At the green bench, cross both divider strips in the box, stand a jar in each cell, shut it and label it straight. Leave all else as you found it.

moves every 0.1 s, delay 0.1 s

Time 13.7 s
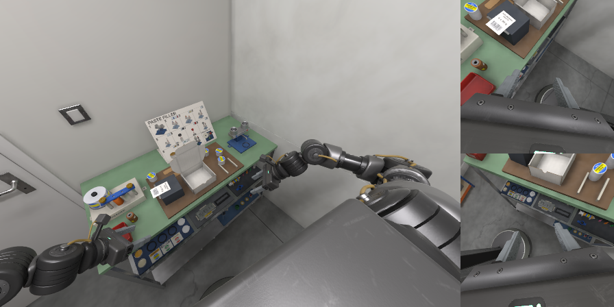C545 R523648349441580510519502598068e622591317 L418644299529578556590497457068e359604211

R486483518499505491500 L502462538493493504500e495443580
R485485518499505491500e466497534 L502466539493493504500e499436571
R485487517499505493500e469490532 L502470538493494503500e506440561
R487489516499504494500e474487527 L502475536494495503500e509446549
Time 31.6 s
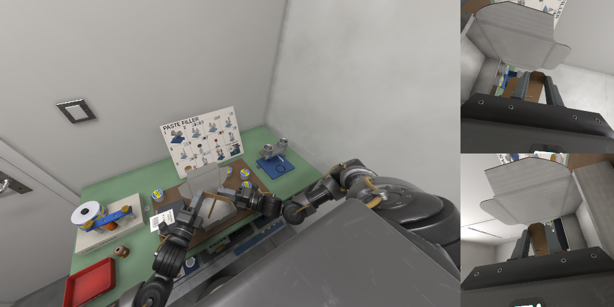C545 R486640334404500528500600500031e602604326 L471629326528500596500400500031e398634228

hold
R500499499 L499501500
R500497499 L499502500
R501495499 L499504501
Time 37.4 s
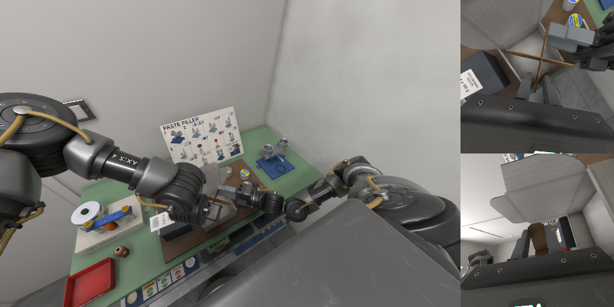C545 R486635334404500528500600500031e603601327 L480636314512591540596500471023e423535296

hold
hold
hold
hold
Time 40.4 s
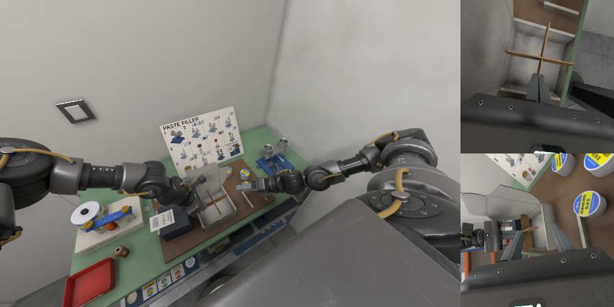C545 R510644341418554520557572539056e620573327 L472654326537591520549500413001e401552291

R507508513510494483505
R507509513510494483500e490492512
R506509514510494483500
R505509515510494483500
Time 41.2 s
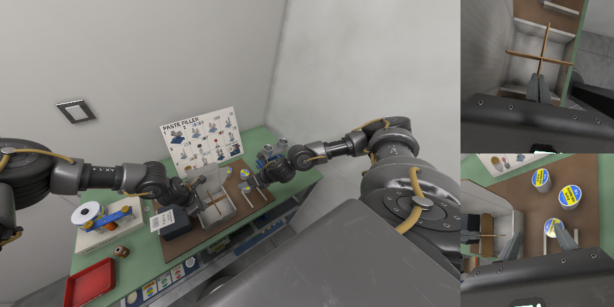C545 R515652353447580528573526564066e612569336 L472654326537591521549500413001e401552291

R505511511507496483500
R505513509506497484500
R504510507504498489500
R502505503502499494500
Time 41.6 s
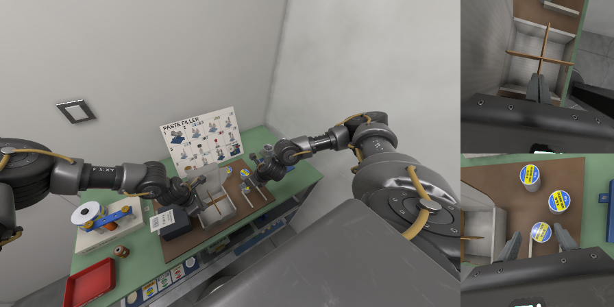C545 R518657357465588533572503569066e601569344 L472654325537591521549500413001e401552291

hold
hold
hold
hold
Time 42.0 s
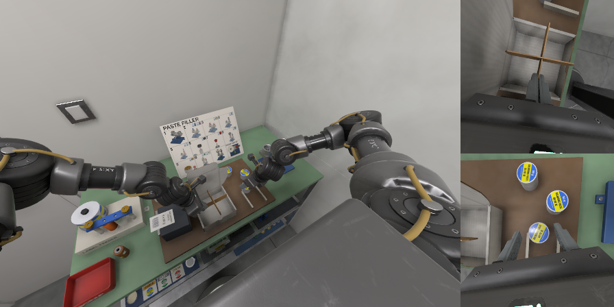C545 R518657358468589534572500570066e598569345 L472654326537591521549500413001e401552291

L499508501500501500500
R500500500 L498517501e497518498
L497523501500502500500e497528497
R500501500 L497523501
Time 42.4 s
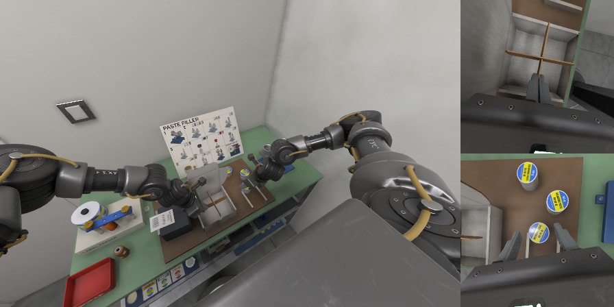C545 R518657358468589534572500570066e598569345 L471659326537591520548500412001e401556291

R499509500 L498520501
R499517501 L500517500
R499518501 L500513500
R500514500 L500510499
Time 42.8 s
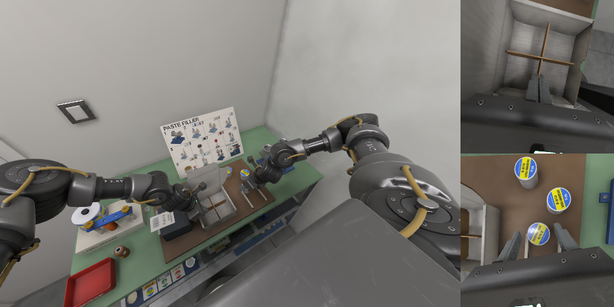C545 R518662358468589533572500570066e598572345 L471667326537591520547500412001e401564290

R500509499 L500505500
R500503499 L500501500
hold
R500499500500500501460 L500500499500501500513
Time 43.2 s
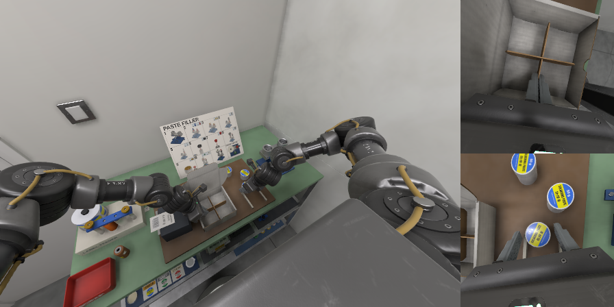C545 R518665358468589534572500570066e597574345 L471669326537591520547500412001e402567290

R500500500500500500460
R500500500500500500460
R500499500500500500460
R500499500500500500490
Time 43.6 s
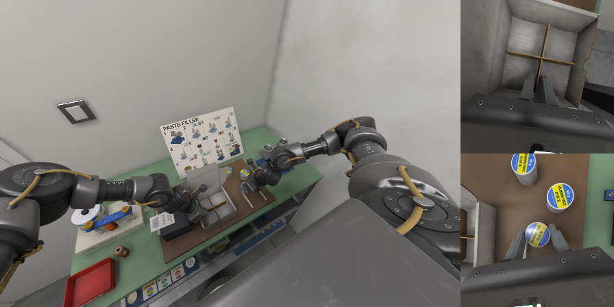C545 R518665358468588533572500570046e598574344 L471669326537591519546500411014e402567290

R500499500501500500490
R499497499500500500490 L500497500
R498485498500499500500e499489504 L500484500
R493471496500497500500e497482507 L498470497500498500500
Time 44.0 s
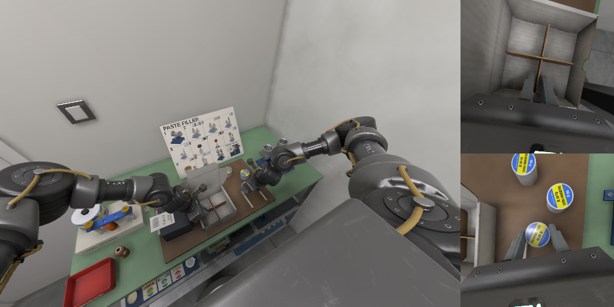C545 R518664358467588534572500570046e598574344 L471668326537591519546500411014e402566290

R480465489500491500500e487481511 L490461488500493499500
R465467481499484500500e475484515 L480461479501487499507
R453474475500481499500e461489520 L464467481501483499500
R448482473500480499500e454493520 L452475492500482499519
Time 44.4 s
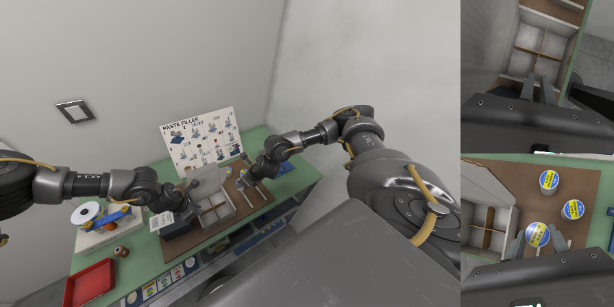C545 R507651353462588528560500580046e592567349 L465652321535590525557501418014e393555288

R447491475500480500500e451499515 L445486505500482499500
R450498480500481500500e455503512 L444494516500483499513
R460505487500484501500e465507506 L445499522500483499500
R472509493500488501500 L446501525500482499512
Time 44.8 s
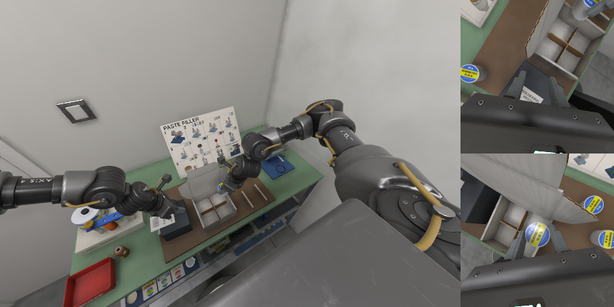C545 R487648343457589517536500593046e574566356 L443647324529590533576499435045e379549278

R486507497 L448503526501481500500
L450506527501481500509
R500500500500500500500 L455512531502482500500e497510496
L460518535502483500500
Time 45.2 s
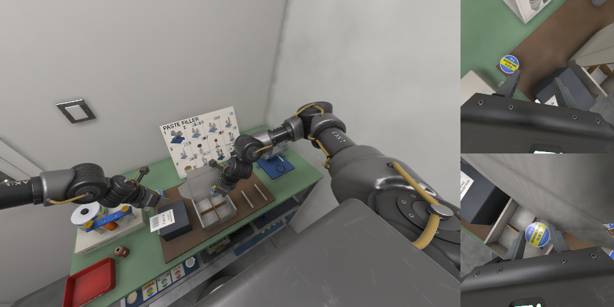C545 R481650342455588513528500596046e567568356 L422649335520589541591499458066e371551271

L471520531501488500500
L481519523501493501500
L492512513501497501500
hold
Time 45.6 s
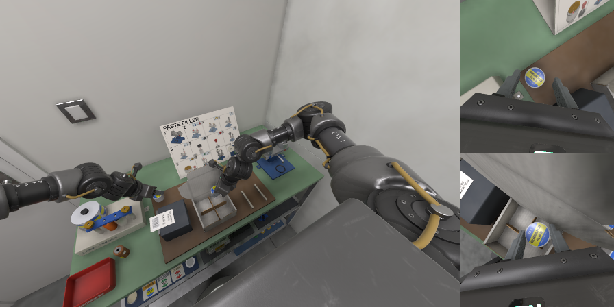C545 R481650342455588513528500596046e567568356 L411657346513589545596500472066e374558273

hold
hold
hold
R500508501
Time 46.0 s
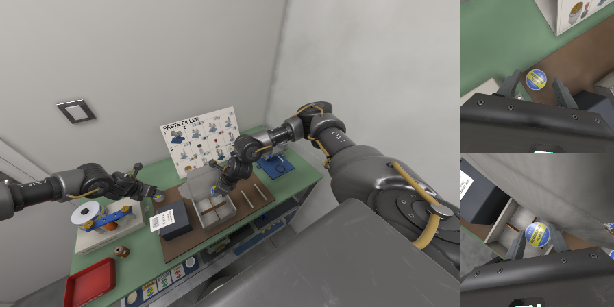C545 R481650342455588513528500596046e567568357 L410657347513588545596500472066e374559273

R501517500 L500500500
R501522500
R501522499 L500501500
R501520499 L500508499
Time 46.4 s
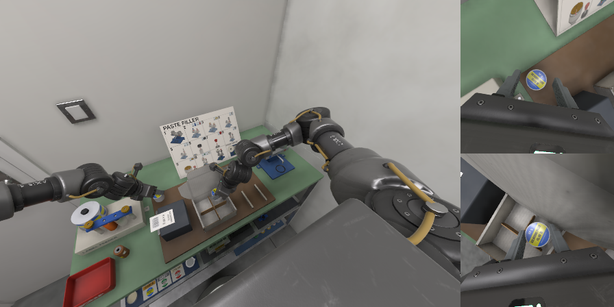C545 R481658342455589513528500596046e568574355 L410657347513588545596500472066e374559273

R500517500 L500516499
R500513500 L500519499
R500509500 L500516500
L501509500
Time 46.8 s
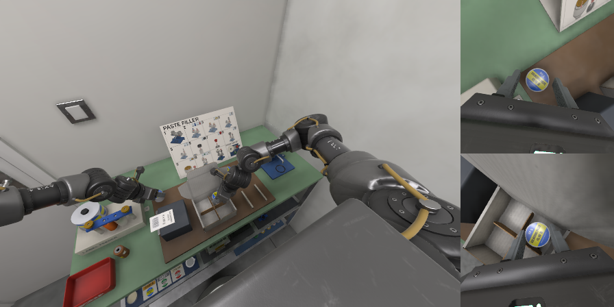C545 R482664342455588513528500596046e568578354 L410663347513588545596500472066e375562274

R500501500
L500500499
R500500499500500500510 L499500499500500500460
R500500500500500500504 L499500500500500500460
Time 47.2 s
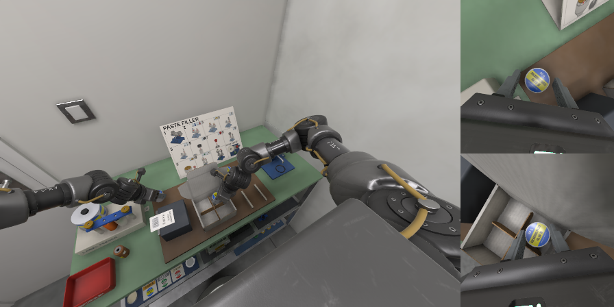C545 R481664342455588513528500596046e568579354 L411665347513588545596500472066e375564274

L500500500500500500460
L500499500500500500460
L500499500500500500460
L500499500500500500490
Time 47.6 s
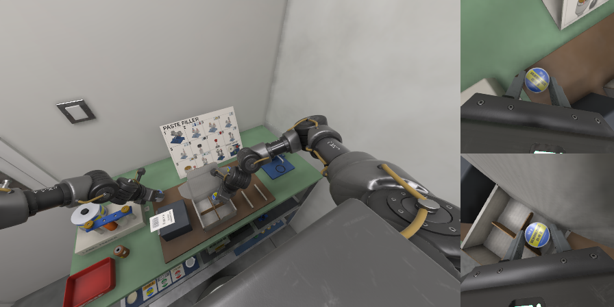C545 R481664342455588513528500596050e568579354 L410665347513588545596500472046e375564274

R500497499 L501497499500500500490
R500486499 L502485498500500500490
R503474500 L504471496
R518473502500501499500 L513460488499500500500
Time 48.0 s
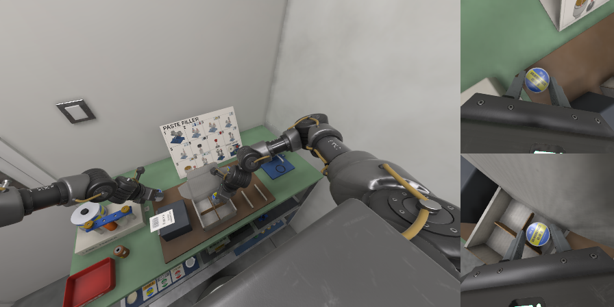C545 R482661342455588513528500596050e568577354 L411661346513588545596500472046e375563273

R535479505500503497504 L523458479498500500500e495465499
R543488516500505496500 L532463472497500500500e501467502
R542493530499505496508 L539468468497501500500e505471504
R534498541499505496500 L543477468
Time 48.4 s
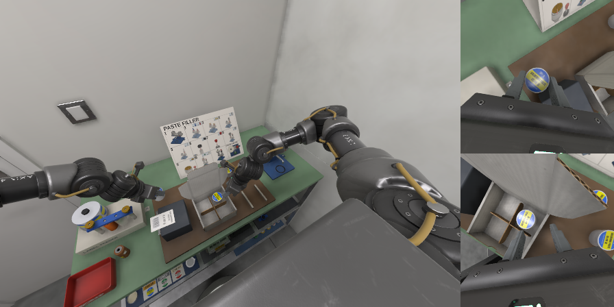C545 R495654347459590515533499595058e578570354 L421646337513589543596500472046e373551273

R525499548499506497504 L545485469
R512500551500507497500e503489501 L549492474498500500500
R502502552500507498504 L553498480
R487504548499508499500 L556505492500500500500
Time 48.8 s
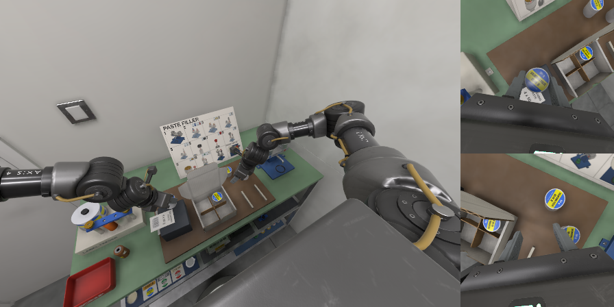C545 R504653366465592518541498591066e586565352 L440639325513590541596499472046e379544278

R477507541499508500500 L555511504e548511530
R473509530499507500500 L550516517502500500500e549515527
R477510518500506500500 L541518524503500500500e542519520
R486507508 L529518523503499499500e529520513
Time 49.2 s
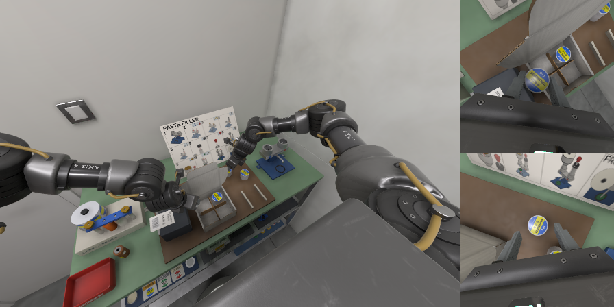C545 R496656381467592519550500587066e575565355 L461644328513590542596500472046e398547290

R495502502 L518516517503499499500
L508510509
R500499499500500501500
L499500500
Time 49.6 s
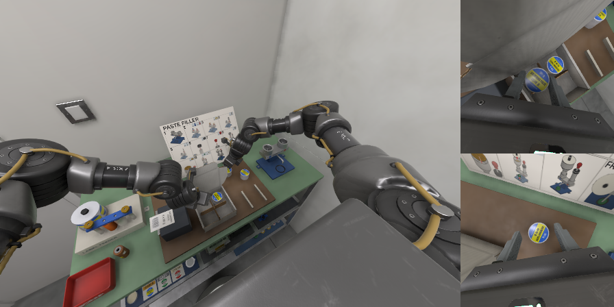C545 R493657383467592520552500586066e571567356 L468650335513588545596500473046e407554293

hold
hold
L500509500
L500517500
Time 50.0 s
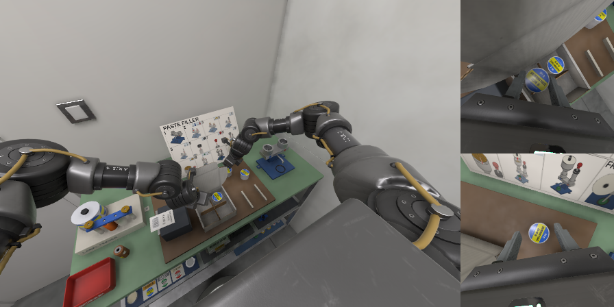C545 R493657383466592520552500586066e571567356 L468651335513588545596500473046e407555293

L499523501
R500501500 L499523501
R500509500 L499520500
R501516499 L500517499
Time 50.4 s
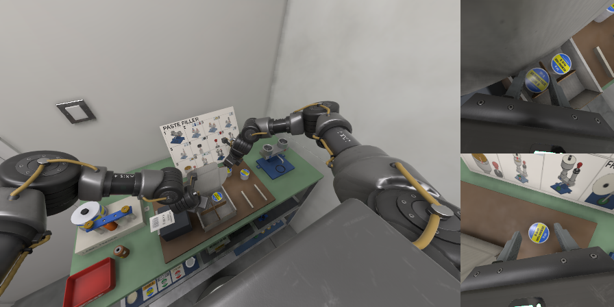C545 R493658383466592520552500586066e571567356 L468660335513588545596500473046e408561293

R501518499 L500513500
R501515500 L501509500
R500509500 L500504500
hold
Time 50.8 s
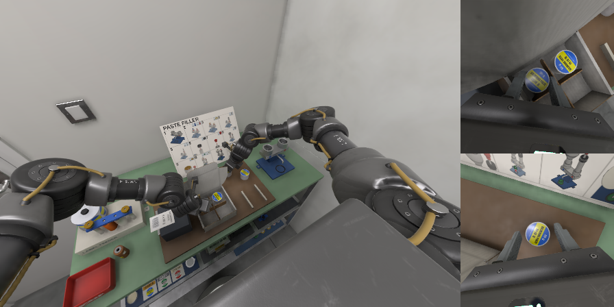C545 R493665383466592520552500586066e570572355 L468664335513588545596500473046e408566292

hold
R500500500500500500460 L499501499500500500510
R500500500500500500460 L500501500500500500504
R500500500500500500460
R500500499500500500460
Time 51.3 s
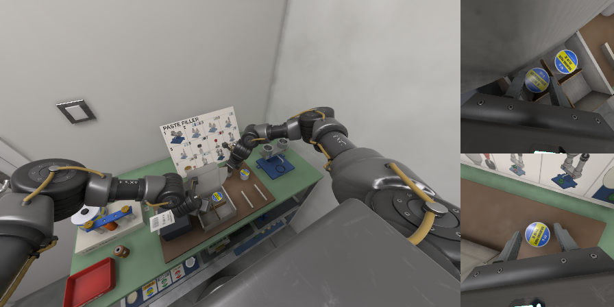C545 R493665383466592520552500586051e570572355 L468664335513588545596500473046e408567293

R500500500500500500460
R500500500500500499490
R500497500500500499490 L500497500
R502486498500500500490 L500485499
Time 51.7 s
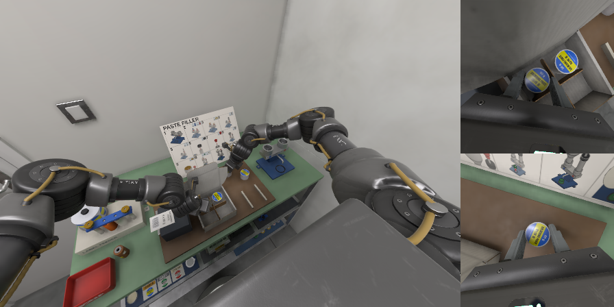C545 R493665383467592520552500586046e570572355 L468665335513588545596500473050e408567293

R506473495500499501500 L498471497500501500500
R516467483499496500500 L494464487501507498500e478468496
R524469468498493500500 L487466475503513497495e462471487
R523476456498492500500 L476470471504517496500
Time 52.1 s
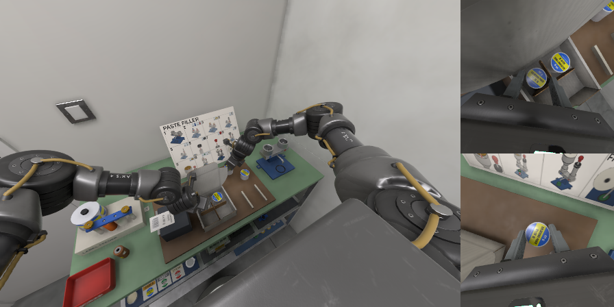C545 R497656380466592519550500587046e575566355 L467655333515588545595499469050e404559292

R516482449498492500500e527489493 L468473473504518495490
R504487445499492500500e513492497 L464476483505519495500
R495490444500493500500e499496501 L465477492506519495495
R486494444500493500500e484500506 L470478502506519496500
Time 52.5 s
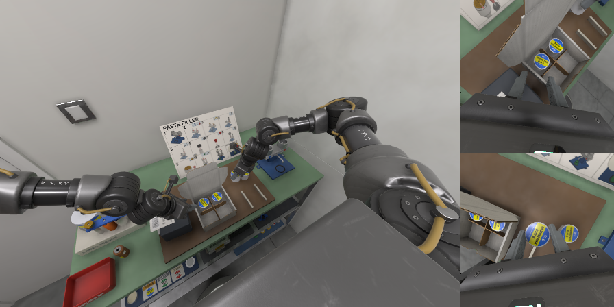C545 R503648361464592514540502592046e586561353 L455643323532584545584497446040e381551280

R481498445500494500500 L477478510505519496495
R477502449501494500500 L486480516505519496500
R476505455501495500500 L493481519506519495500
R479508466501496500500 L501482520506518495500
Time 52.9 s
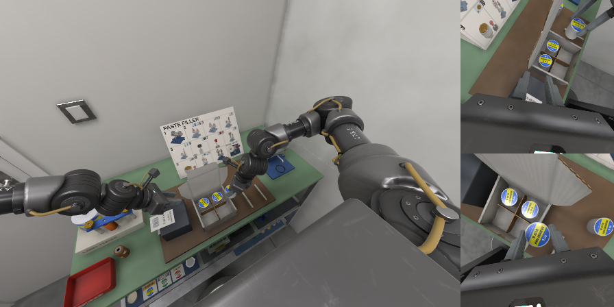C545 R495647336463592512531500595046e571564357 L445634327550577539564498423030e367547267

R484510475 L505483519505516496500
R492507487500499500500 L505489512503510497500
hold
hold
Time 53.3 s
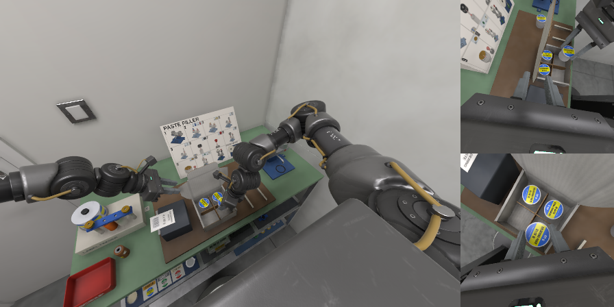C545 R490650327463592511528500596046e562568357 L447628333561572533548500412030e369546268

hold
L500500499
hold
hold
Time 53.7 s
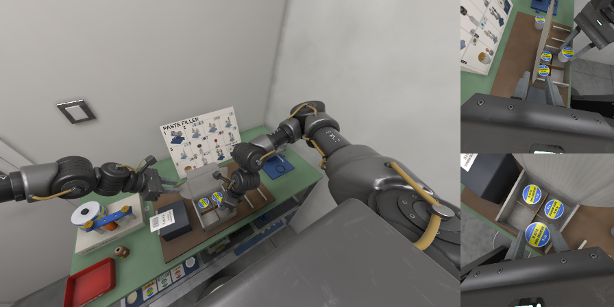C545 R489650327463592511528500596046e562568357 L447628333561572533549500413030e368546268

L501500500
hold
hold
hold
R501508500
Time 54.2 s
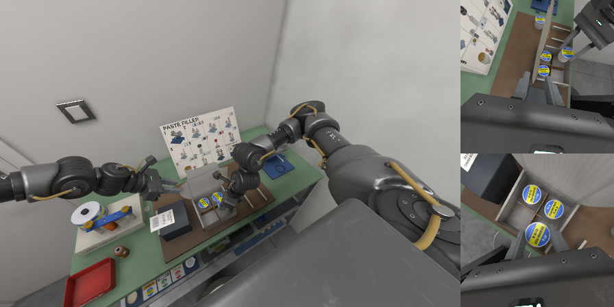C545 R489650327463592511528500596046e562568357 L447628333561572533549500413030e368546268

R501517500
R502523501
R502523501
R501520501
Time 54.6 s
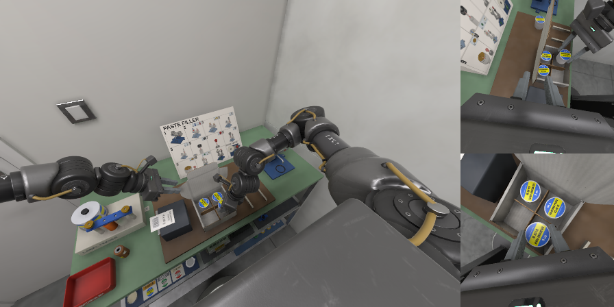C545 R490656327463592511528500596046e564573356 L447628333561572533549500413030e368546268

R500517500e503511497
R500512499
R500509499500500500510
R500505500500500500504 L500500500
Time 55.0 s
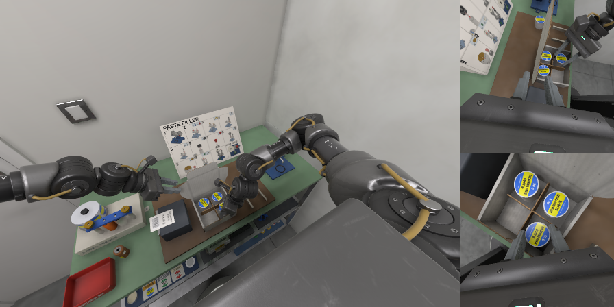C545 R490663328463592511528500596046e565578354 L447628333561572533549500413030e368546268

R500499500
R501485500
R501473502500501500500
R506473514501507500500
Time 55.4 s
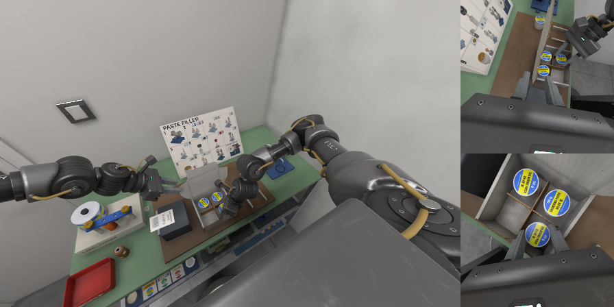C545 R490662327462592511528500596046e565577354 L447628333561572533549500413030e368546268

R513482526501513499508
R520491537500518499500
R524497545500520500508
R526500548500520500500
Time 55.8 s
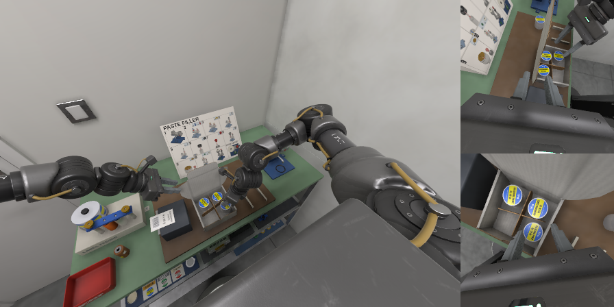C545 R495654337465592517543499590054e570569356 L447628333561572534549500413030e369546269

R526500549501519500504e526490495
R526500549501519500500
R526501548500520500504
R525502546500520500500
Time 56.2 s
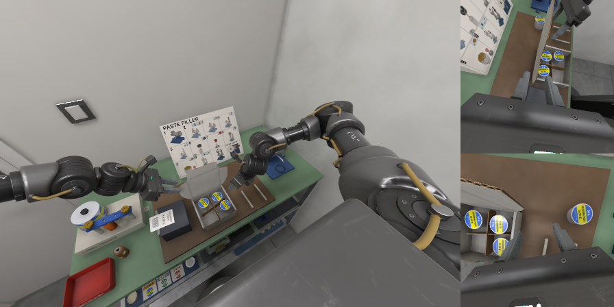C545 R507654360472592528569499572066e584565353 L447628333561572533549500413030e368546268

R524503543500519500500
R520506536500517500500
R515508526500514501500
R508507514500508500500
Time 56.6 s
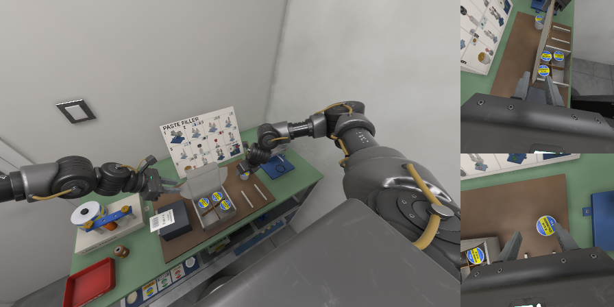C545 R516656376480592533585500552066e587566351 L447628333561572533549500413030e368546268

hold
hold
hold
hold
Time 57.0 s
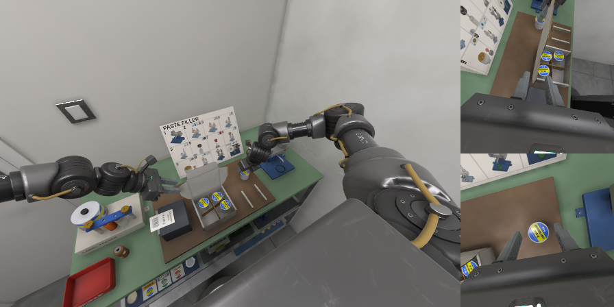C545 R518657378482592534588500548066e587566352 L447628333561572533549500413030e368546268

R500508500
R500516500
R500519499
R500515500
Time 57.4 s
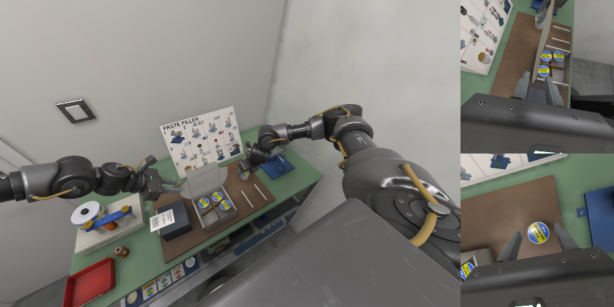C545 R518662378482592534588500548066e586569351 L447628333561572533549500413030e368546268

R500509499
hold
R500500500
R500500500500500500460
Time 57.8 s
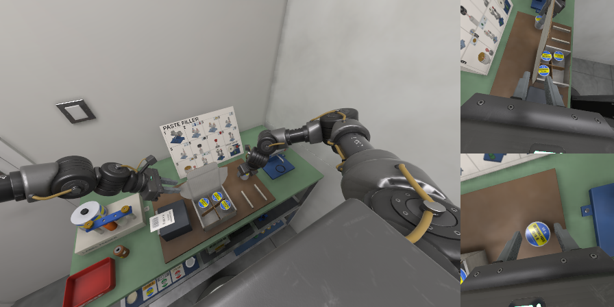C545 R517665378482592534588500548066e586571351 L447628333561572533549500413030e368546268

R500500500500500500460
R500500500500500500460
R500500500500500500460
R500500500500500500490
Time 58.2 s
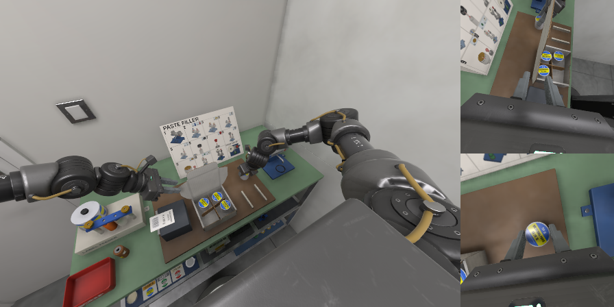C545 R517665378481592534588500548047e585571351 L447628333561572533549500413030e368546268

R500500500500500500490
R500497499500500500490e500495501
R499486497e501489502
R496474493500498500500e502483503
R488470480500493500500
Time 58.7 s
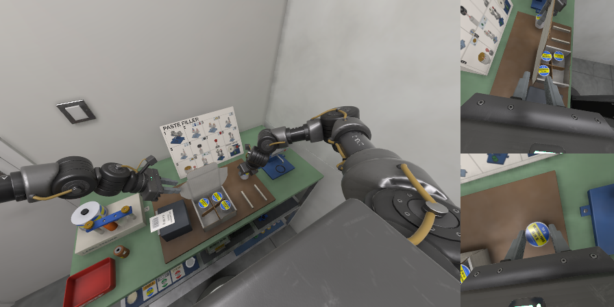C545 R517662377481592534587500548047e586569351 L447628333561572533549499413030e368546268

R480472466500488500500
R474478457500486500500
R471483454499487500500
R469488454499487499500
